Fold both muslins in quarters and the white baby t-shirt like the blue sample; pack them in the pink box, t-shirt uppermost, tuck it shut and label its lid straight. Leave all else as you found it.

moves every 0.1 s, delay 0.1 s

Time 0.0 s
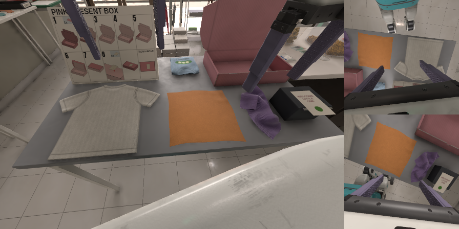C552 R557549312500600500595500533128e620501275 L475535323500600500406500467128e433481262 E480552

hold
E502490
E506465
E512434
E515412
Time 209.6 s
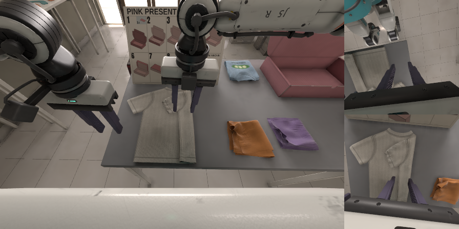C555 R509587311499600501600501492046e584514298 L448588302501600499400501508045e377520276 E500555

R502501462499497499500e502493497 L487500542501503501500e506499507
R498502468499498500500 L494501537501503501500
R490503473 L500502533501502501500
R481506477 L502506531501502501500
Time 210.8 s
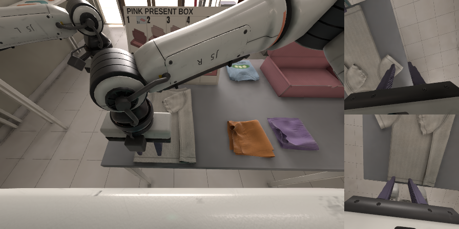C555 R478597282500600500600500496046e547515302 L449597339500600500402500517045e393524292 E500555

R483505498 L506504506
R490503500 L504502503
R495501500 L502501502
Le501496500
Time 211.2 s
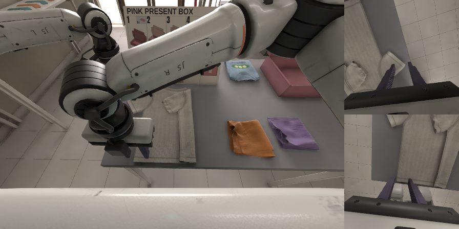C555 R471599282500600500600500496046e542516302 L452599342500600500402500518045e395525294 E500555

L500500500
hold
hold
hold
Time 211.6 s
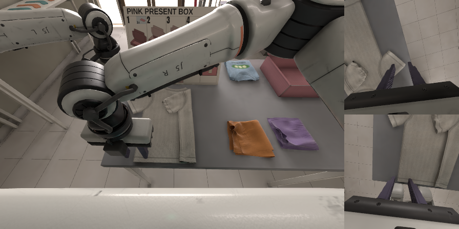C555 R471599282499600500600501496046e542517302 L452599342500600500402500518045e395524293 E500555

R500502500 L500502500
R501505500500500499500 L500505500500501499500
R501508500500500498500 L501508501499501498500
R501509500500499498500 L501509501499500498500
R501510500500499498500 L501510501500500498500
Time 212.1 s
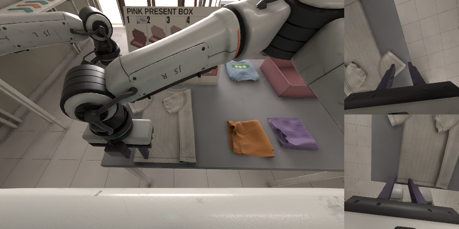C555 R471601282501600500600499496046e541518302 L452601342502600499402502518045e395526294 E500555

R501510500500500498500 L501510501500500498500
R500508500500500498500 L501508501500500498500
R500505500 L501505501
R500503500
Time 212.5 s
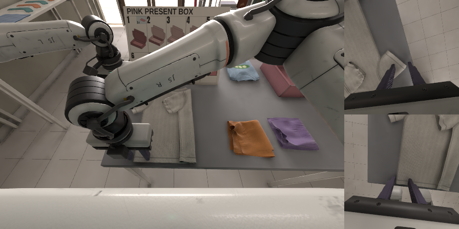C555 R471605282504600500600496497046e539520302 L453605342504600499402504518045e394528293 E500555

hold
hold
hold
L500501500
R500501500 L500502500
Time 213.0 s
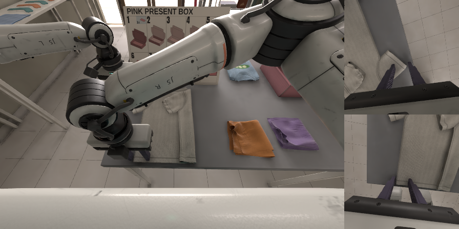C555 R471606282504600500600496497046e539520302 L453606342504600499402504518045e394528293 E500555

R500502500 L500503500
R500502500 L500503500
R500502500 L500503500
hold
R500502500 L500504500
R500503500
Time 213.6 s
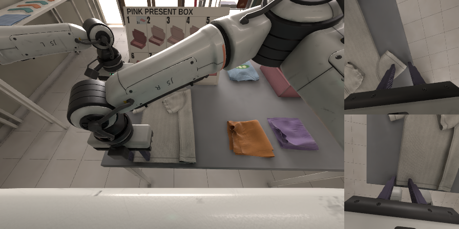C555 R471606282504600500600496496046e538520302 L453606343504600500402504518045e394528294 E500555

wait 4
R501502500500500499496 L501503500499500499496
R502502500 L502503499
R502503500500500499492 L502503499500500499493
R503503500 L503503499
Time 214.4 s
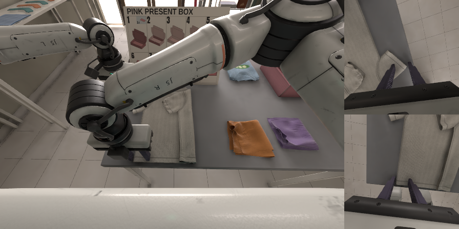C555 R471606282505600500600495496038e538520302 L453606343504600499402504518046e394528294 E500555

R504502500500500499496 L504503499
R505503500 L504503499499500499495
R504503500500500499496 L504503499499500498490
R504503500 L503503499
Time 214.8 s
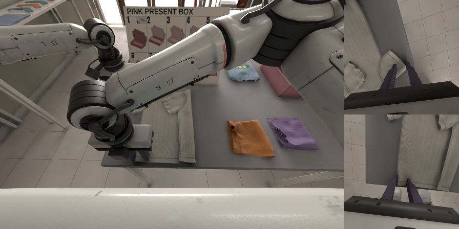C555 R472606282505600500600495496031e539520302 L454606342505600499402505518029e394529294 E500555

R504503500500500499497 L503504499500500499497
L504503499
R504503500500500498496 L504503499499500498497
R504503500 L504503499
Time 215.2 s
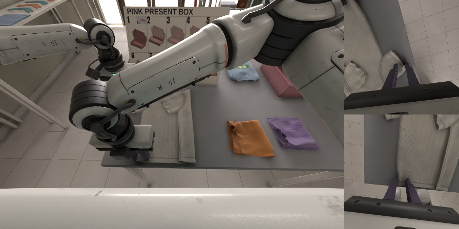C555 R473606282506600500600494496024e539520302 L455606342506600499402506518024e394529294 E500555

R504503500500500498496 L503503499500500498495
L504503499
R504504500499500498496 L504503499499500498497
R505504500 L505502499
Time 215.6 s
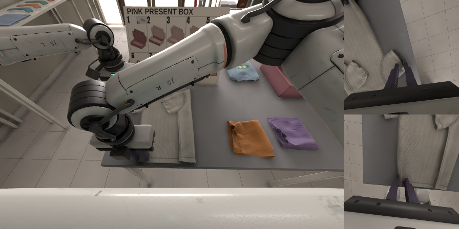C555 R474606282508600500600492496016e539520302 L456606342508600499402508518017e394529294 E500555

R505504501500499499496 L504502499499500499495
R506504500 L504502499
L502502499
L501503499
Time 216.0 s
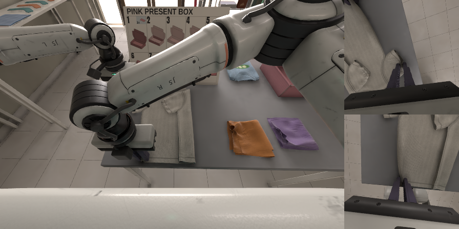C555 R475606281508600500600492497012e539520302 L457606342509600498402509518012e395529294 E500555

R502503501500500499494 L501503500500500500494
R502503501500500499494 L500503500500500500494
L499504500
hold
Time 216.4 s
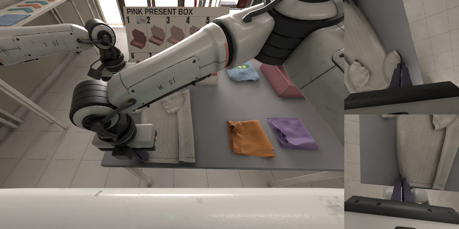C555 R475606282509600500600491497004e539520302 L457606342509600499402509518004e395529294 E500555

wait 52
R500502500 L499502500
R500500500500501501500 L500499500
R501499501 L501496500500500501500
R501498501500500501500 L502493500500500502500
R501497500500500502500 L503490500500499502500
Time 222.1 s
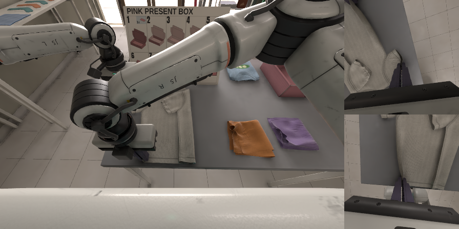C555 R476606282508600499600492496004e540519302 L457605342508600498402508518004e395528294 E500555

R501497500500500503500 L504488500500499502500
R502496500500500503500 L505486499500499503500
R502495500500500503500 L507485500501499504500
R502494500500500504500 L509484500501499504500
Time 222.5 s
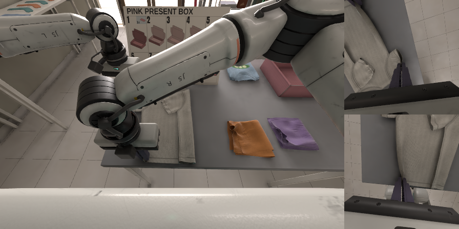C555 R476604281504600500600496496004e544518303 L459599341504600499401504516004e399525296 E500555

R503495500500500504500 L511484500500498504500
R503496500501501506500 L513484500500498504500
R503496500501500508500 L515485499500497504500
R504495500500500509500 L517486499501497504500
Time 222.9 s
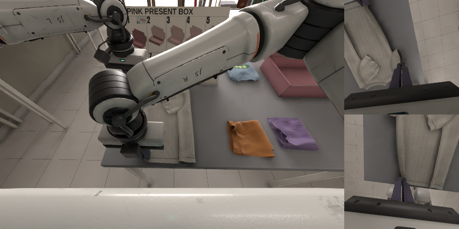C555 R477602281496600501600504496004e551517303 L465592341498600500401498514004e406520299 E500555

R504496500500500509500 L518486499501497504500
R504497500500500508500 L520487499500497504500
R505497499500500508500 L520488500500497504500
R505497500500500509500 L521491500500498503500
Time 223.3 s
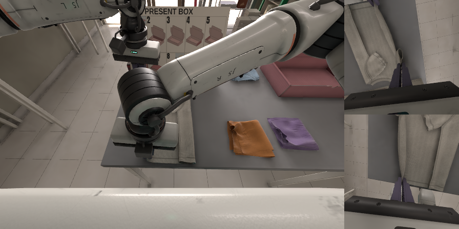C555 R479600281483598501598517496004e562518304 L473586341492600500401492509004e416516302 E500555

R505498500500500509500 L521493499500498503500
R505499499500500509500 L521495499501497504500
R505500499500500509500 L520498499501497504500
R505500500500500509500 L520502499501497504500
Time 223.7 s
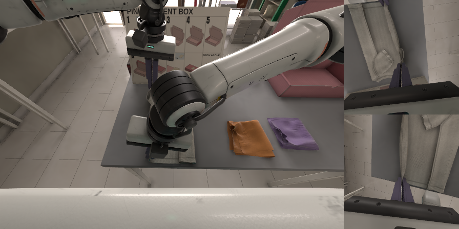C555 R481599281469595501595531496004e574522303 L482583340486599500401486504004e427515303 E500555

R505501500500500510500 L520506499501497505500
R506502500500500511500 L520509499501497505500
R506502499500500511500 L521510499501497504500e531502501
R505502499501500510500 L520512499501497504500
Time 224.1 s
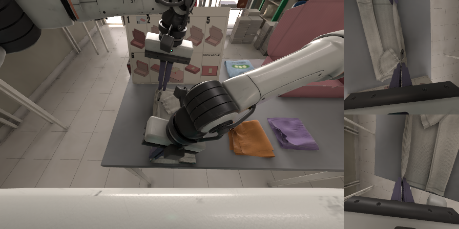C555 R484599281454589502589546496004e588528299 L491586340479598501402479500004e441516304 E500555

R505502500501500510500 L519512499501497505500
R505502500500500510500 L518513500501498505500
R505502500500500510500e527512485 L517513500501498504500
R504502500500500509500e522510486 L514513499501497503500
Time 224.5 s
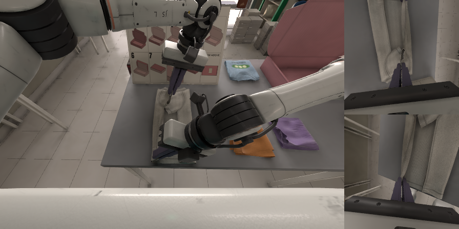C555 R486600281441581503580559496004e600535293 L499591339472596501404472496004e454519303 E500555

R503503500500500507500e518511487 L512513499501498503500
R503503500500500506500 L510512500501498503500
R503502500500500505500 L508509500
R502502500500500504500 L506508500501499501500
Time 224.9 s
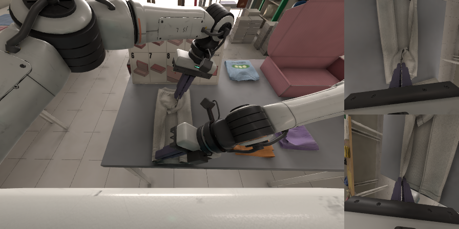C555 R488601281432574503574568497004e607539288 L504597339467594501406467492004e462524302 E500555

R501502500500500503500 L505506501501499501500
R500501500500500502500 L503505500
R500501500 L502503499500500501500
hold
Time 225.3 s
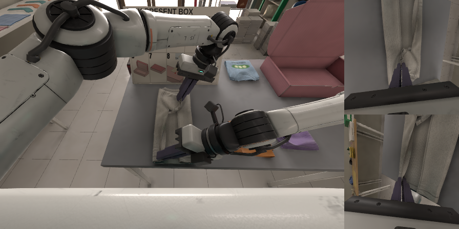C555 R488602281429571503571571497004e609541286 L506599339466594501406466490004e465526301 E500555

hold
hold
R500500500500500500514 L500500501500500500514
hold
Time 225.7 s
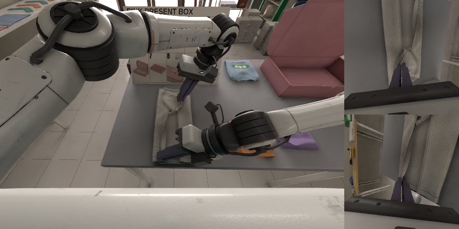C555 R488602281429571503571571497004e609541286 L506599339465594501407466490004e466526301 E500555

hold
hold
hold
hold
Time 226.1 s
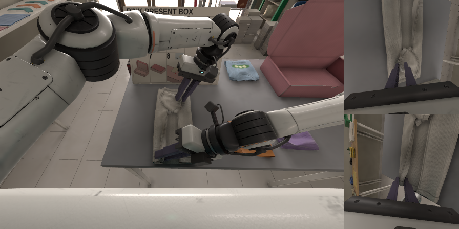C555 R488602281429571503571571497018e609541286 L506599339465594501407466490018e466526301 E500555

R500500500500500500506 L500500500500500500506
R501499500 L500500500500500499500
R502500500500500498500 L501500500
R502499500500500496500 L502499501500499498500
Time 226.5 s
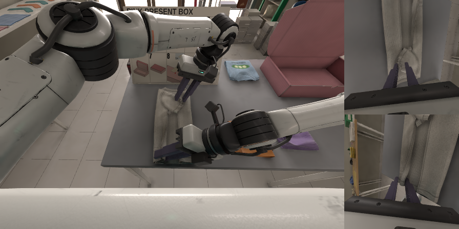C555 R488602281430571503571570497024e609540286 L507599339466594501406466490024e465526301 E500555

R502498499500499494500 L504499501500499496500
R503498500500499492500 L504499501500500495500
R503499500500500490500 L505500500500500494500
R504500500500500489500 L505501500500500494500
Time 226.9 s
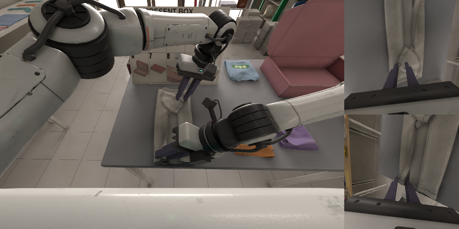C555 R490601281439579502579561497024e604535290 L509599339473596501404473490024e462525302 E500555

R504501500500500488500 L505501501500500494500
R504501500500500488500 L506501500500500494500
R504501500500500488500 L506502500500500494500
R504501500499500488500 L506502500500500494500
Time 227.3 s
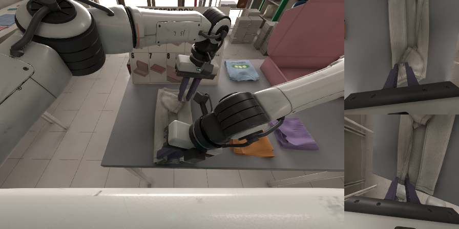C555 R491601281454589502589546497024e594528296 L511600340482598501402482490024e458525303 E500555

R504501500499500488500 L505502501499500494500
R505502500500500488500 L505502500499500494500
R506502499500500488500 L505501500500500495500
R506502500500500488500 L506501501500500495500
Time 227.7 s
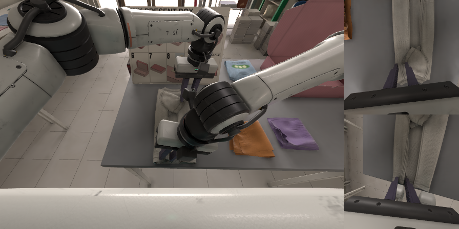C555 R494602281472596501596528496024e584522300 L513600340490600500401490490024e454525304 E500555

R506502500500500488500e477486505 L507501501500500495500
R507501500500500489500 L507501500500500495500
R508500500500500490500 L507501500500500496500
R508500500499500491500 L507501501500500497500
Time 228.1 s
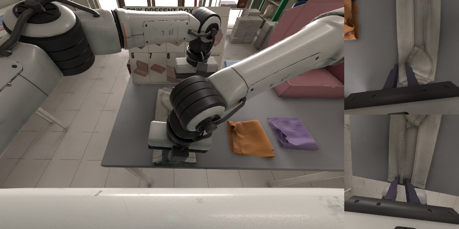C555 R497603281488599501599512496024e574517302 L516601340497600500401497490024e452526305 E500555

R509500499499500492500 L508501501500500498500
R508499500500500494500 L507500500
R506499500500500496500 L505500500500500499500
R504500500500500497500 L503500500
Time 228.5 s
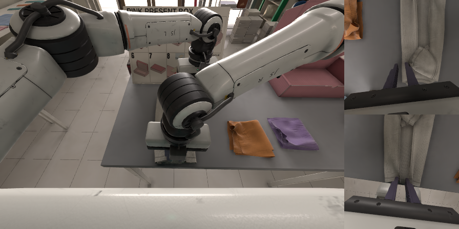C555 R500602280498600500600502496024e571515302 L519601340500600500401500490024e454527305 E500555

R503501500 L502500501
hold
hold
hold
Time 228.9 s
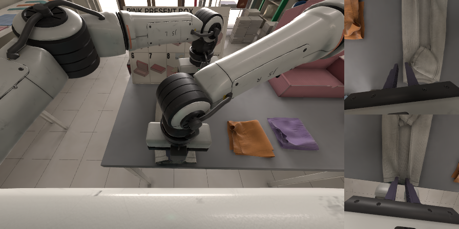C555 R501602280499600500600501496024e571515302 L520601340500600500401500490024e454527305 E500555

R500497500 L500498500500499500506
R500493500 L500494501500498500500
R501488500500500499500 L499489501500496500500
R503483500500500499516 L499486501500494499524
R504480501 L498486503500492499500
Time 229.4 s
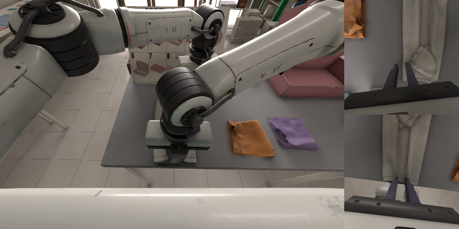C555 R501598280500600500600500496024e572512301 L520598340500600500401500485030e454525304 E500555

R506481501 L497488504500490500500
R510482502 L495491505500488500500
R514482503 L494493505500486500500
R518483503 L493494506500484500500
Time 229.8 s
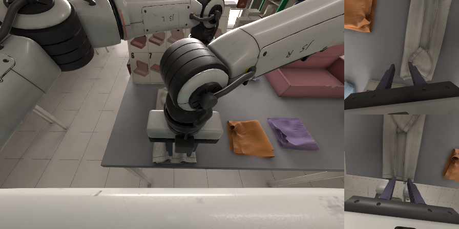C555 R505590281500600500600500496040e578509298 L518593342501600500405501469048e452523304 E500555

R522484503e526492488 L492495507500483500500
R525485504 L491496507500483500500
R527487504 L490496507500484500500
R527489505 L490497508500484501500
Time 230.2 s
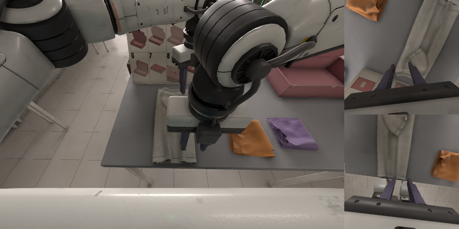C555 R515583283500600500600500496040e591507292 L514590345501600500416501446048e450521304 E500555

R528490505 L490498508500484501500
R527491504 L491499507500484500500
R526492504500500499508 L490499507500483500500
R525494504e523502483 L491500506500483500500
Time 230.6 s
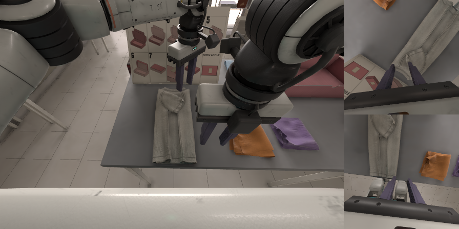C555 R527578284500600500600500496040e604509285 L510589349500600500432501427048e449521305 E500555

R523495504 L492501506500484500500
R522495504 L492502506500484500500
R522495504 L492504506500484500500
R522495504 L493506506500484500500
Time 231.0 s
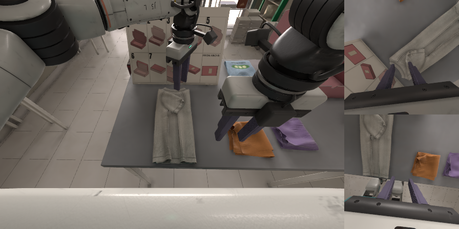C555 R537576286500600500600500496048e613512277 L506590351500600500453501412048e447521305 E500555

R521496504 L493507506500483500500
R520497503 L493508505500484500500
R519497503 L493508505500485500500
R517498503 L494507504500487500500
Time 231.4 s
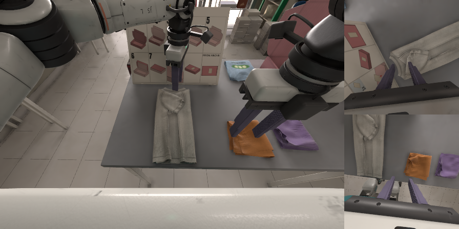C555 R547574287500600500600500496048e620515269 L503594354500600500476500403048e445523305 E500555

R515499503 L495507504500489500500
R512499502 L496506503500491500500
R508499501 L497505502500493500500
R506500501 L498504502500495500500
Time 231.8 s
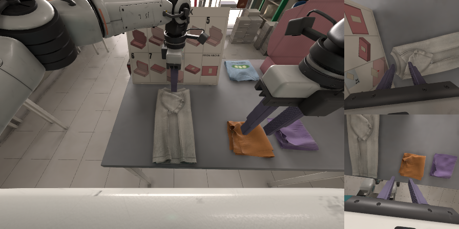C555 R553574288500600500600500496048e623518265 L501596355500600500492500400048e445524306 E500555

R504500501 L499502501500497500500
hold
L500500500
hold
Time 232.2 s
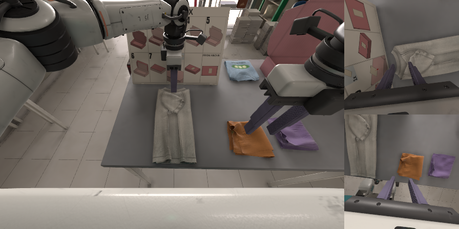C555 R554574289500600500600500496048e624518264 L501597356500600500496500400048e445525306 E500555

hold
L500502499499500500508
L500505499498500500500
L500509499496500500500
L500511499495500500500
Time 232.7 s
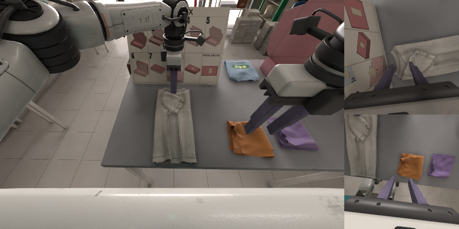C555 R554574289500600500600500496048e624518264 L501599356500600497496497400056e446527306 E500555

L500512499495500500500
L500511500496500500500
L500510500
L500507500
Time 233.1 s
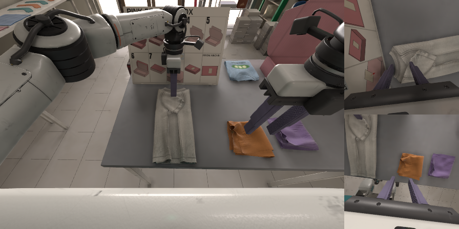C555 R554574289500600500600500496048e624518264 L501604355500600491496491400056e451531306 E500555

hold
L500501500
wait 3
L500501500
L500502500
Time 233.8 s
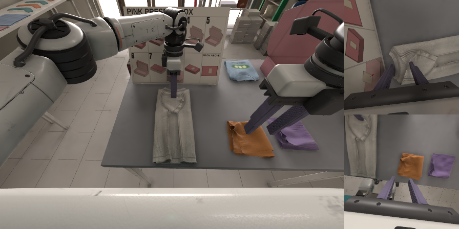C555 R554574289500600500600500496048e624518264 L501605355500600491496491400056e451531306 E500555

L500503500
hold
L500502500
L500503500
hold
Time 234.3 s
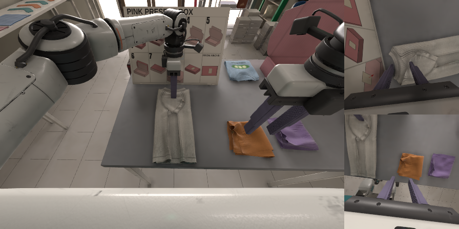C555 R554574289500600500600500496048e624518265 L501606355500600491496491400056e451532306 E500555

hold
hold
L500504499
hold
L500503499
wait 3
